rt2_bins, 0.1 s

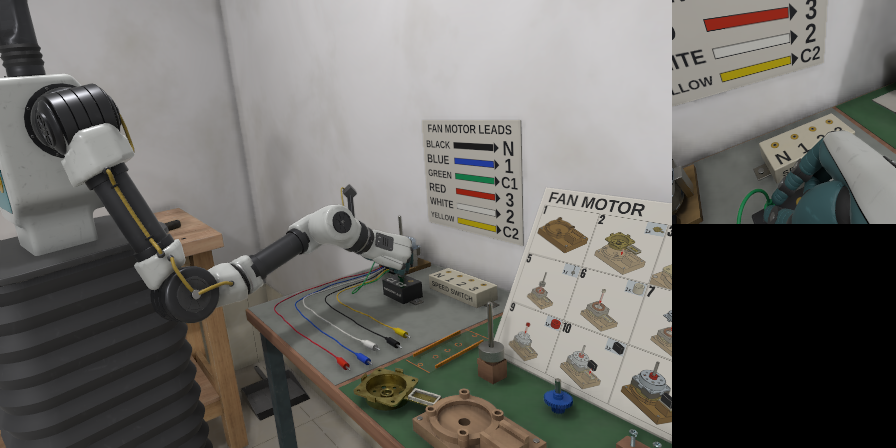R 559 -342 73, 54 35 -77, 55 -83 0, 0, tips 18 37 125, 17 54 126, 7 44 66, -10 42 59, -22 41 53. Base. Camera -238 -1082 480, 62 74 -26, 74 -66 -12

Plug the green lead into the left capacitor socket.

0 124 125 131 121 132 131 246 128 125 128 128 131 128 128 128 129 128 128 129 128 128 128 128 128 128
